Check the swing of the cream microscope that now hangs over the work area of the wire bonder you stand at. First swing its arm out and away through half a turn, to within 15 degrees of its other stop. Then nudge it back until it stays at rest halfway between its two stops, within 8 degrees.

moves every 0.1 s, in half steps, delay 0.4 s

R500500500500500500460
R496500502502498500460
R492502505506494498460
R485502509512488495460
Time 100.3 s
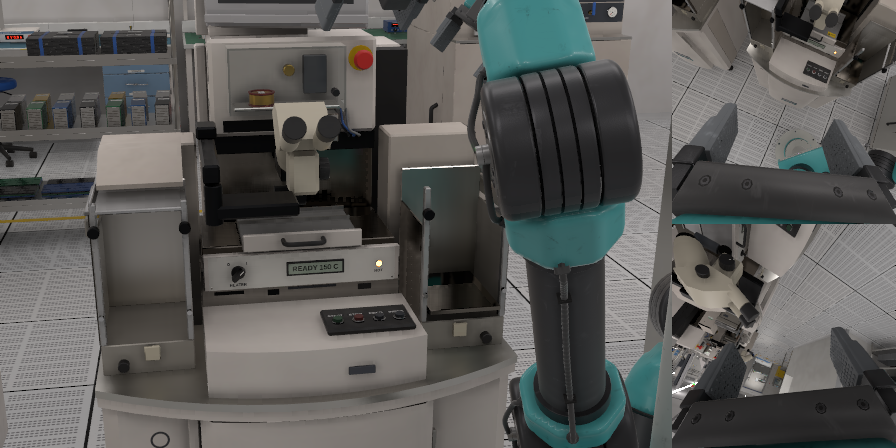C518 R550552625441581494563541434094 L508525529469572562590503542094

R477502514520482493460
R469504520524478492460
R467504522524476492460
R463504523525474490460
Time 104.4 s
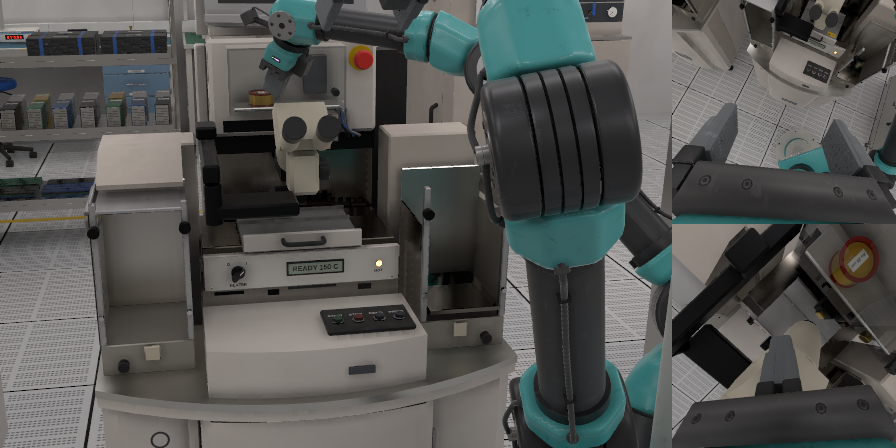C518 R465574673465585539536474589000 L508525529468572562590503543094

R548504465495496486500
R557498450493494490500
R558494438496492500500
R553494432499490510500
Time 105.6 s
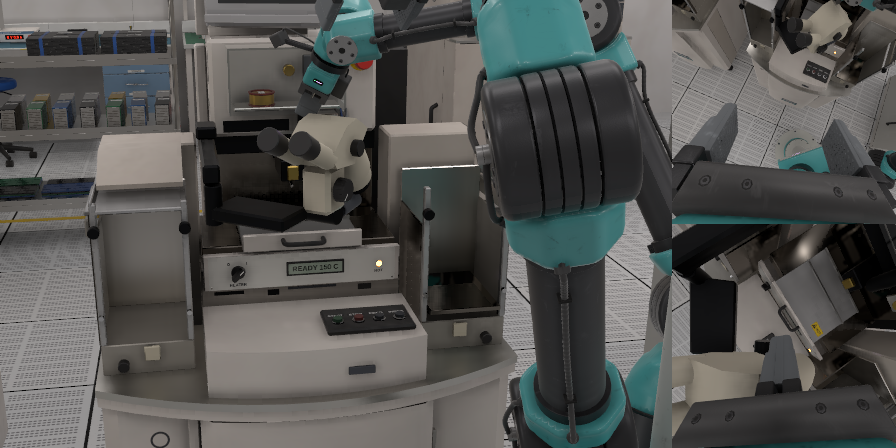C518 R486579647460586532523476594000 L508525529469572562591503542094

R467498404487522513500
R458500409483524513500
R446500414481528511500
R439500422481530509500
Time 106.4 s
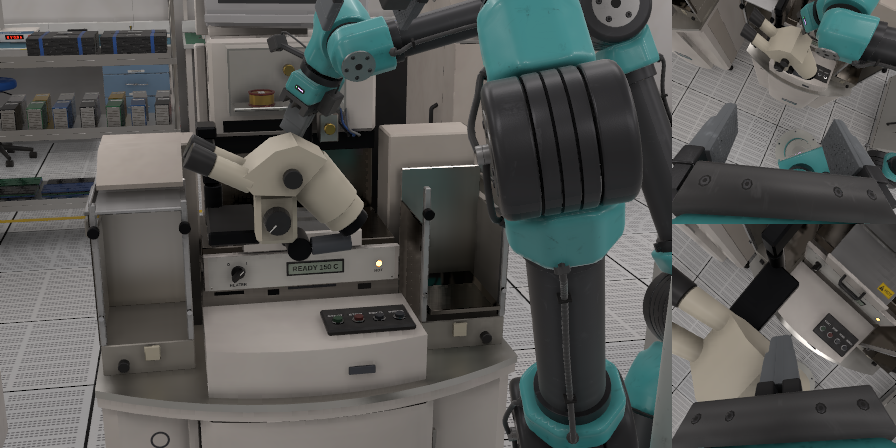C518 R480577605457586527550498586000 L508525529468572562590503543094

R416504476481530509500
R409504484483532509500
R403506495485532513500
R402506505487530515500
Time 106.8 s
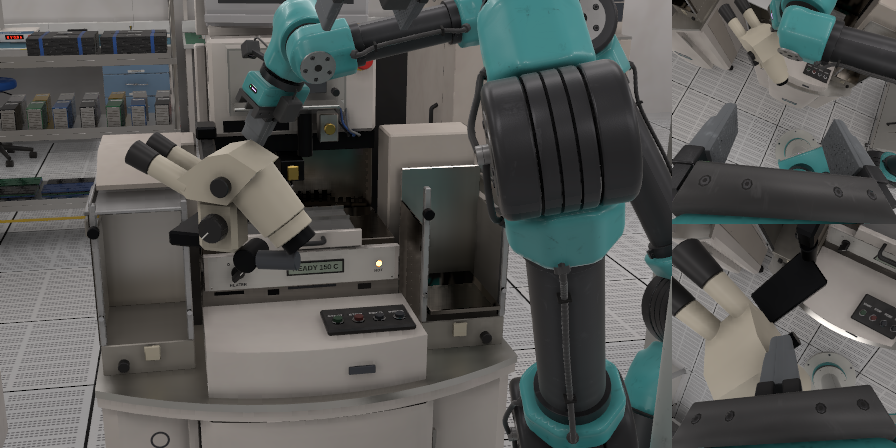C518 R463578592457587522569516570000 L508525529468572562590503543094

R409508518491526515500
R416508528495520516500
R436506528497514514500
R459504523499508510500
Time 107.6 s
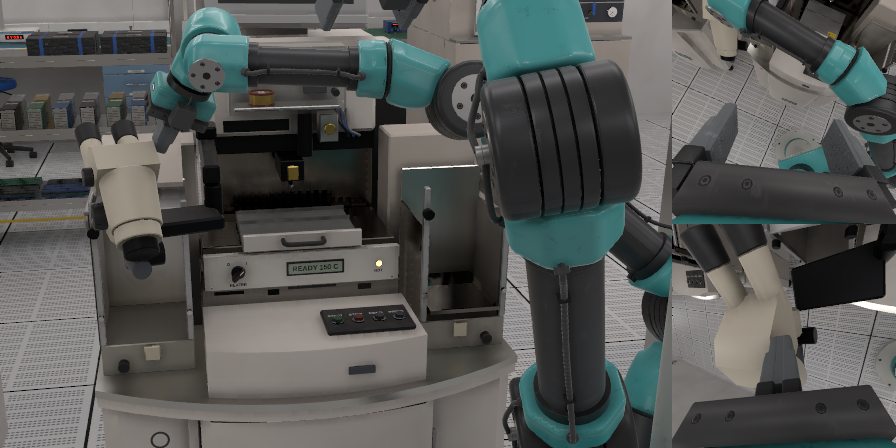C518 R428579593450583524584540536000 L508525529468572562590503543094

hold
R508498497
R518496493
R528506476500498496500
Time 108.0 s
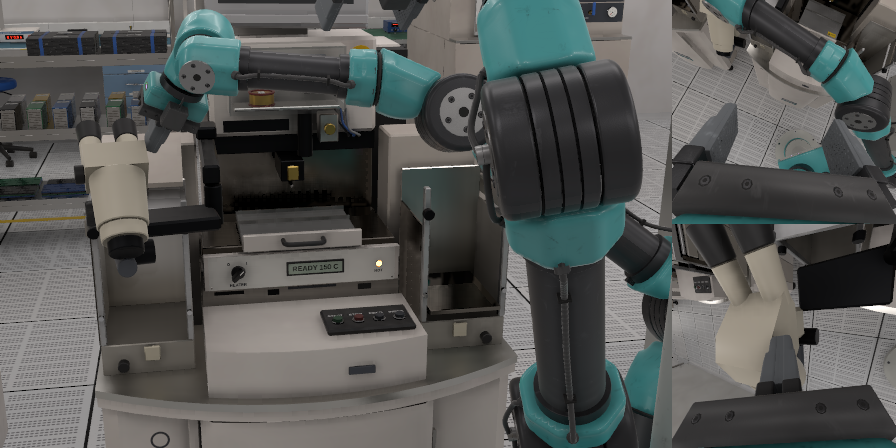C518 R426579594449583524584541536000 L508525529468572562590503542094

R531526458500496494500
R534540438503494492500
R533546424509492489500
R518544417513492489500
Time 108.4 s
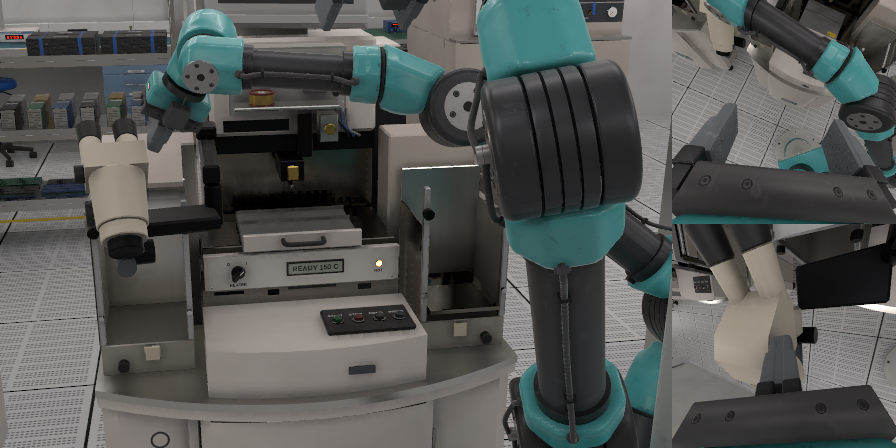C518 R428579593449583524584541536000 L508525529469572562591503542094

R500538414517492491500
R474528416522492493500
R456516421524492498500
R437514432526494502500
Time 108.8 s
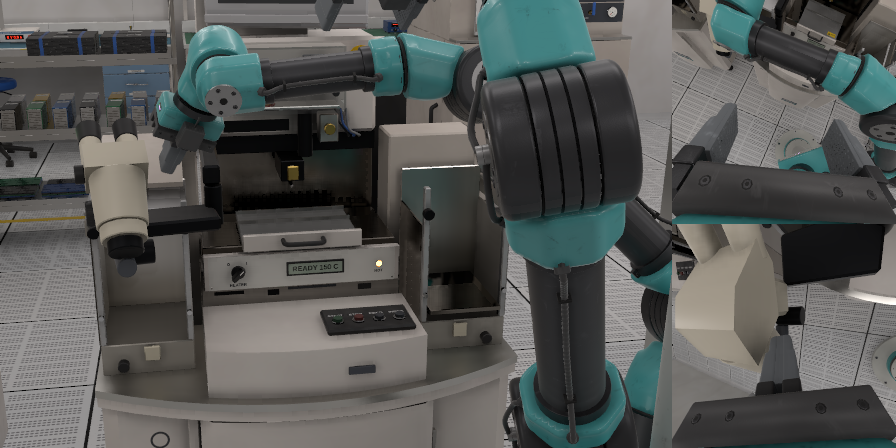C518 R435588579453585525584534542000 L508525529469572562591503542094

R426518443526494506500
R421532465527496508500
R425540485527498510500
R438548506523500508500
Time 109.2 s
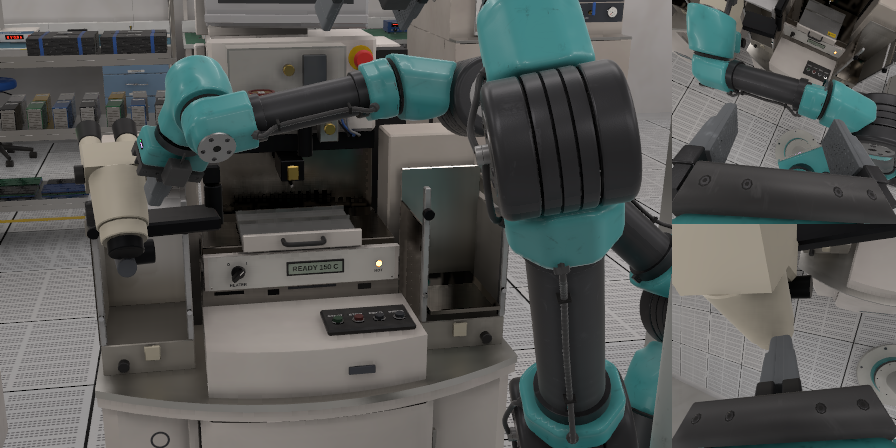C518 R429593562454581537583523551000 L508525529468572562590503542094

R453548519517502507500
R482540525512508501500
R507532518506512498500
R530516504500512496500
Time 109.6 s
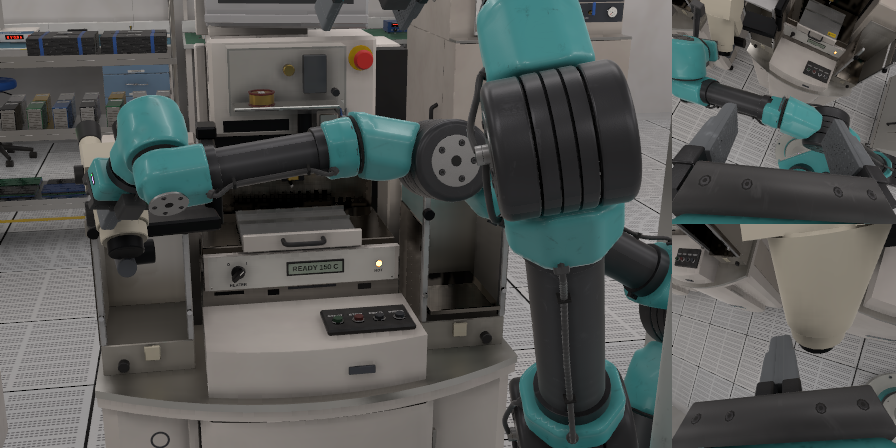C518 R413600555449570550580517557000 L508525529468572562590503543094

R543506491494510494500
R558498476488508495500
R568498471484508497500
R582496470482508499500
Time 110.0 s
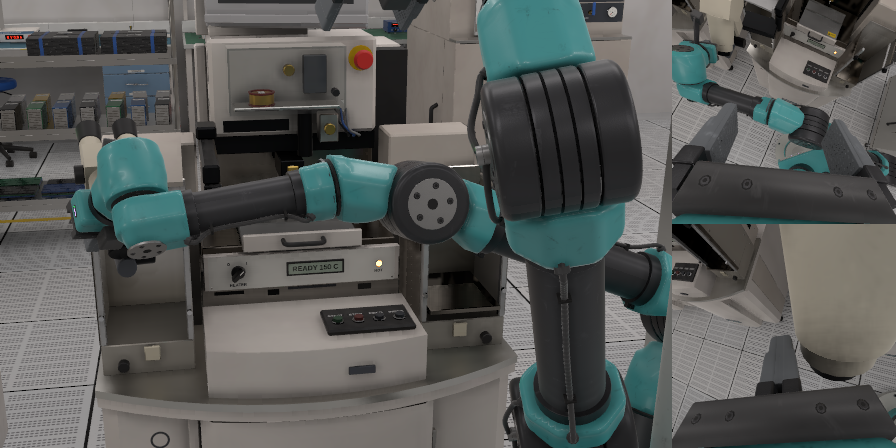C518 R410607559452566558583514554000 L508525529468572562590503542094

R590498472480508499500
R595498479476508502500
R595498487476508502500
R600498497476508504500
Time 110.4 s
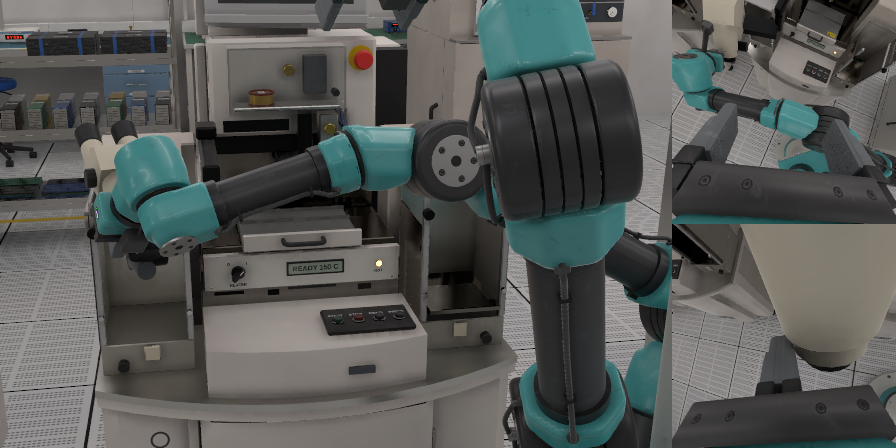C518 R424608554458572554587516546000 L508525529469572562591503542094

R596498503478508504500
R597498511480510501500
R598500519480510501500
R592500526484508503500
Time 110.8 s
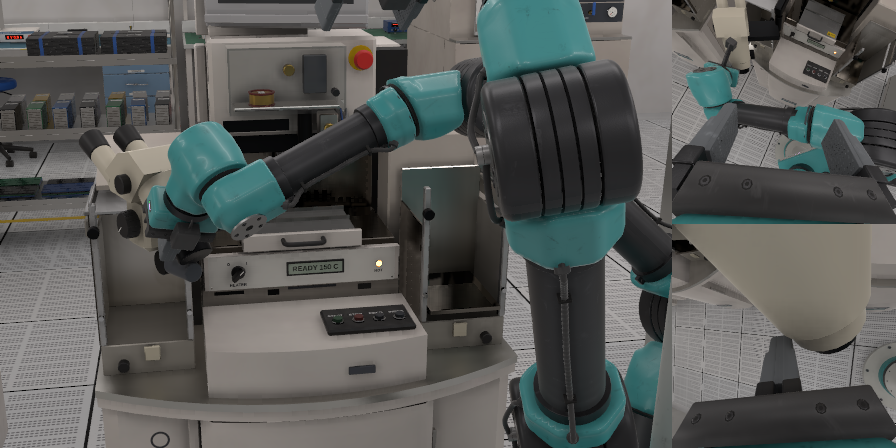C518 R444608550459580544589525538000 L508525529469572562591503542094

R593500534486506505500
R587500540486504505500
R585500546486502505500
R584500552488502503500
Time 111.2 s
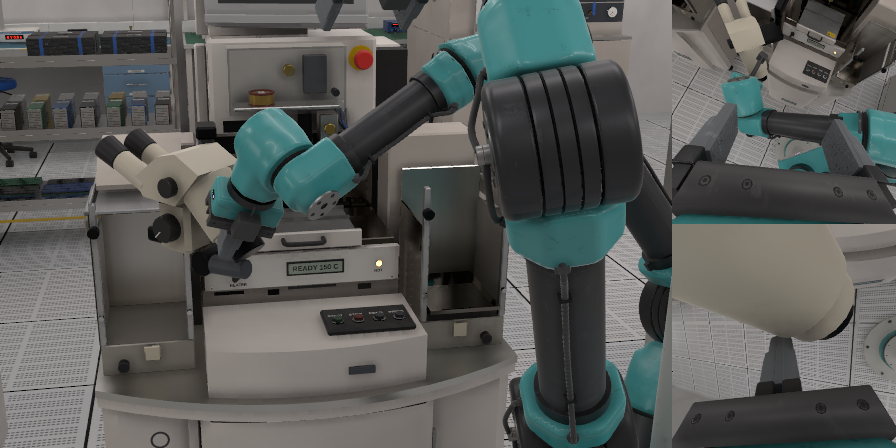C518 R465608553459585534590532528000 L508525529469572562591503542094

R576500555488500503500
R572500561488500503500
R565498564490500503500
R554498558492500503500
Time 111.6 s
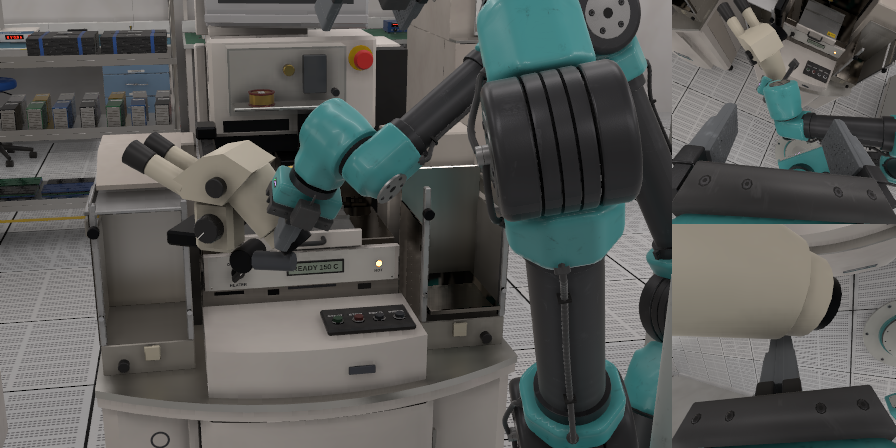C518 R484608561456586526589538523000 L508525529469572562591503542094

R544498551
R533500540496500500500
R524500530
R511500515
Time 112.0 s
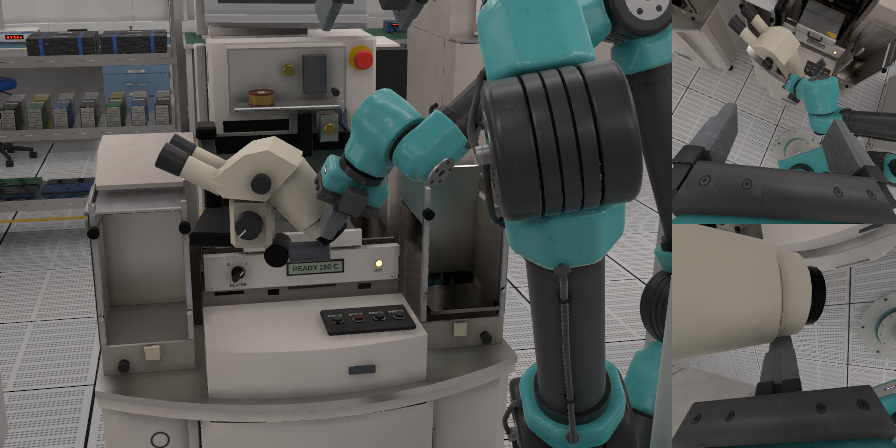C518 R500608574454587519589542519000 L508525529469572562591503542094

hold
hold
R499496486498500500500
R500492472498500500540
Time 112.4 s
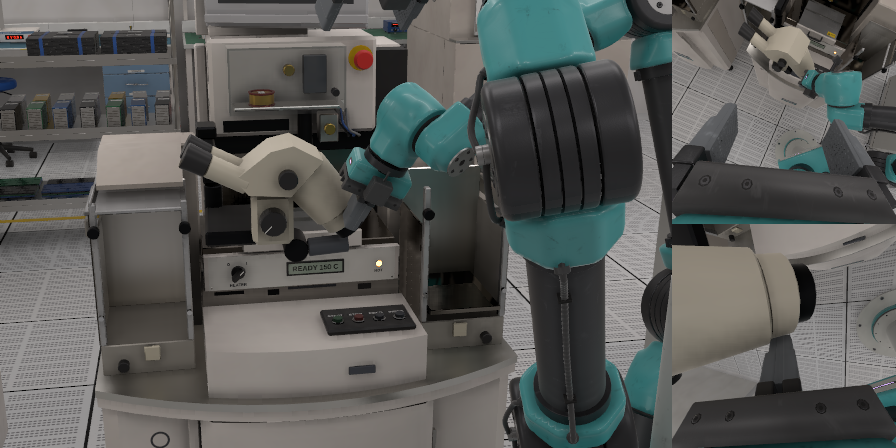C518 R506608581454587517588543518000 L508525529469572562591503542094

R515476463496500498540
R536460463496502498540
R558444464494502498540
R570438465494500498540
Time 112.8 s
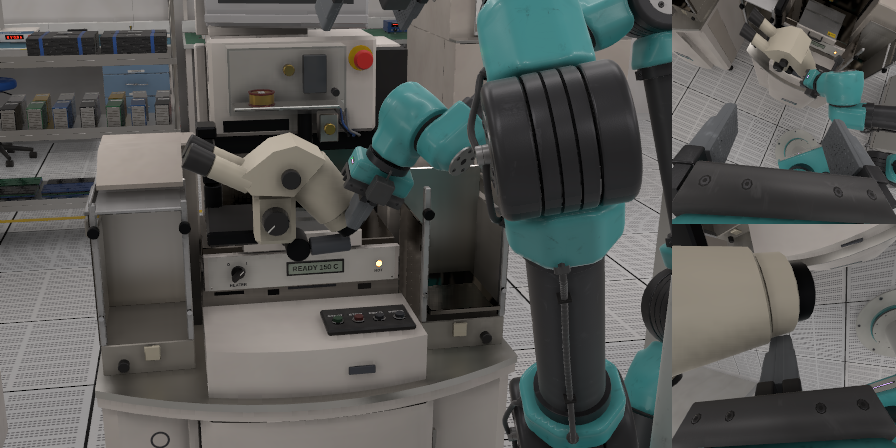C518 R506607579454587516588543518000 L508525529469572562590503542094

R576434465492498499540
R568440465494498498540
R550456474496500498540
R533474484496500498540
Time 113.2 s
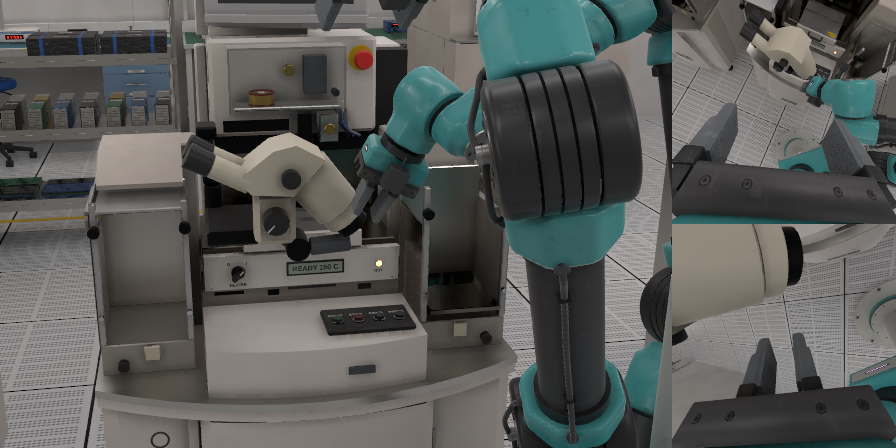C518 R515598572455588513589543516031 L508525529469572562591503542094

R516488493498500500532
hold
R500500500
hold
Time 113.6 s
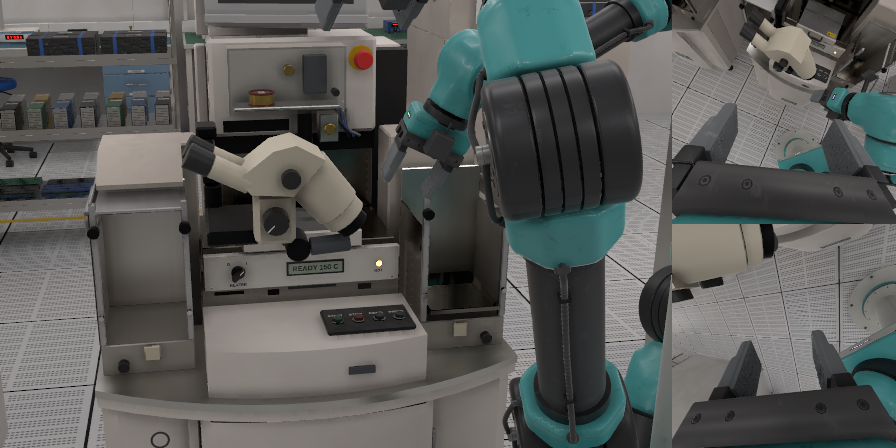C518 R528587566455589510589543515067 L508525529469572562591503542094

hold
hold
hold
hold
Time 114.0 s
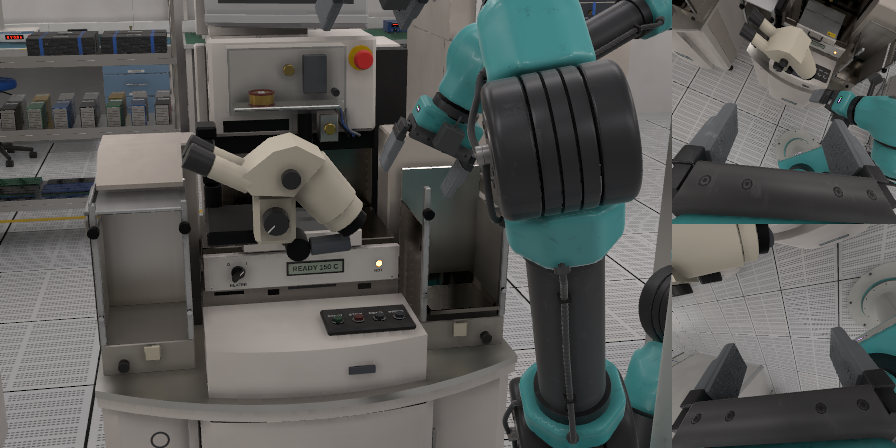C518 R529586565455589509589543515094 L508525529469572562590503542094

hold
hold
hold
hold
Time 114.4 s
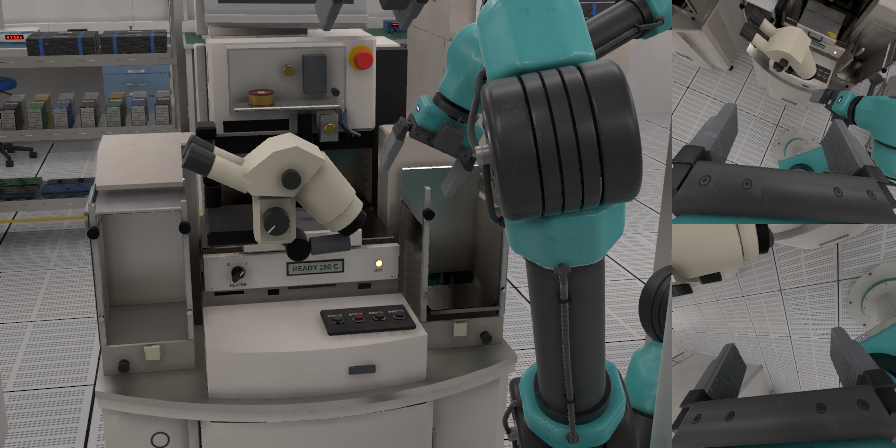C518 R529586565455589509589543515094 L508525529469572562590503542094

hold
hold
hold
hold
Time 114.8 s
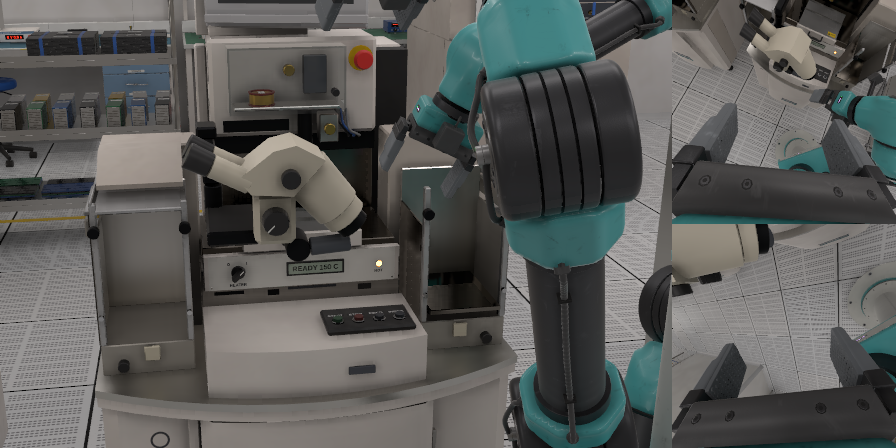C518 R529586565455589509589543515094 L508525529469572562590503542094

done
